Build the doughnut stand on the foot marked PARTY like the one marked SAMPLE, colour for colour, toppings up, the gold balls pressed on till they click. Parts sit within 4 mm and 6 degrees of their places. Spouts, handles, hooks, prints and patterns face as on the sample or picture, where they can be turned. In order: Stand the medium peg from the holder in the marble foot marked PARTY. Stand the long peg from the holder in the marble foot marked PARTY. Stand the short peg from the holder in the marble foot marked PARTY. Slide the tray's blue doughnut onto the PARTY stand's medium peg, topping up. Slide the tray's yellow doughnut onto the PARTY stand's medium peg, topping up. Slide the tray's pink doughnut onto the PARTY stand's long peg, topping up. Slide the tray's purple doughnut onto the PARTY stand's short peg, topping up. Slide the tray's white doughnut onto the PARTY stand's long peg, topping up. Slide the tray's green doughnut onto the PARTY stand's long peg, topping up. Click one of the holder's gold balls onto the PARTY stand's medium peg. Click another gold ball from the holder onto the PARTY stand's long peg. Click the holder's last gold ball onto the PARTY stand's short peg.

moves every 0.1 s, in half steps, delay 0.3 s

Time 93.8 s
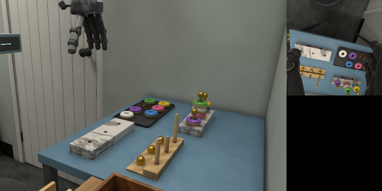C516 R452519465500600500528500596152t500408676i530590678m500590678r470590678e368373446

hold
Ri500503499r500503499
Ri500513494r500513494
Ri500520490r500520490
Ri500527483r500527483
Ri500521485r500521485
Ri500513490r500513490
Ri500507494r500507494
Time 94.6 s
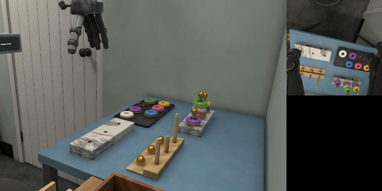C516 R452519465500600500528500596152t500408676i530606671m500590678r470606671e368373446

hold
hold
R505502495t500504500m500497500
R511506487t500507500m500493500
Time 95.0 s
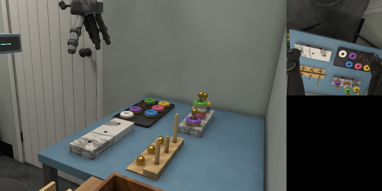C516 R452519465500600500528500596152t500407676i530624657m500590678r470624657e368373446

R521512470500502500500t500510500m500490500
R535520453502502499500t500510499m500490499
R548526438502504499500t500509499m500490499
R555530427502504499500t500508500m500490500
R557532425501504498500t500507500m500490500
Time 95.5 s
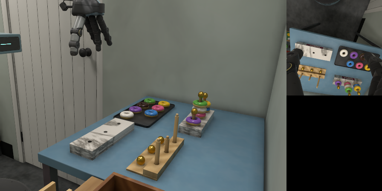C516 R455520462500600500528500596145t500415676i530625657m500582679r470625657e370374444

R557532425501504498500t500506500m500490500
R559532426501504498500t500507500m500489500
R558532424501504498500t500507500m500489500
R558532424501504498500t500508499m500489500
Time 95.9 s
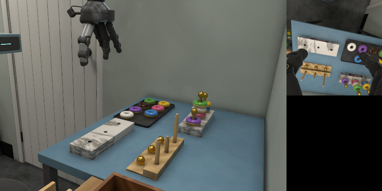C516 R466526448500600502531498595121t500425676i530625657m500569678r470625657e380381434

R557532427501504498500t500509499m500489500
R554530430t500509500m500489500
R549526435499504498500t500509500m500488500
R539520450t500509500m500488500
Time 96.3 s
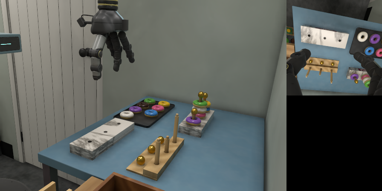C516 R479533432501600504533496594100t500433676i530625657m500556678r470625657e389391424

R525514469499502498500t500509500m500488500
R512506484t500509500m500489500
Rt500510500m500489500
R500500500t500511500m500489500
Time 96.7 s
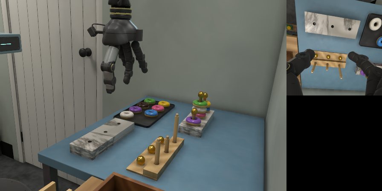C516 R490539418501600505536495593076t500443676i530625657m500542678r470625657e396400416

R501500502500500500500t500512500m500495500
Rt500512500m500495500
Rt500512500
R500500500t500512500m500497500
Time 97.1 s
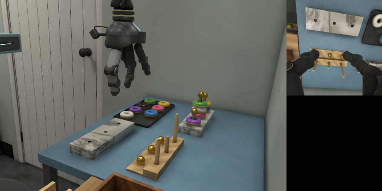C516 R491540416502600505536495593051t500454676i530625657m500528678r470625657e397402415

R506504492t500504500m500499500
R514508482t500507498i500497503m500487496r500497503
R529518463502504499500t500501500i500500501m500499500r500500501
R543526445t500504500m500502501
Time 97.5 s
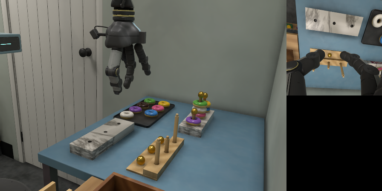C516 R491540416502600505536495593033t500468676i530625657m500524678r470625657e397402415

R552532432502506499500t500501500m500503501
R559534426501506498500t500510497i500498502m500486495r500498502
R560536424501506498500t500500501i500501499m500502500r500501499
R558538422501506498500t500501501
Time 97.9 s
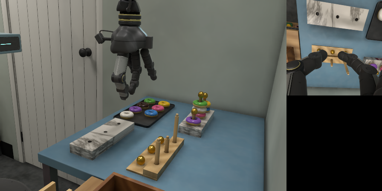C516 R497543408502600506538494592025t500472675i530624658m500520677r470624658e402408411

R554540430501506498500
R546538440
R533534460499502498500i500502498
R517526479r500502498
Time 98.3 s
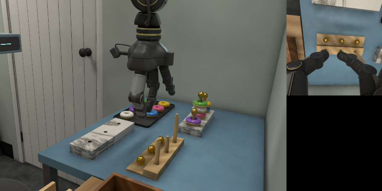C516 R510551392503600508542492590021t500475675i530623658m500519677r470623658e410424403

R507514494
hold
hold
hold
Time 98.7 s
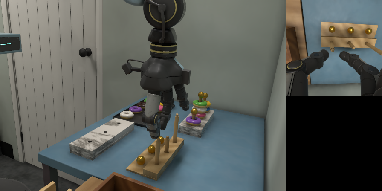C516 R518559383503600509544491589024t500475676i530623659m500523678r470623658e415436399

hold
R498510499
R498520499
R498534499
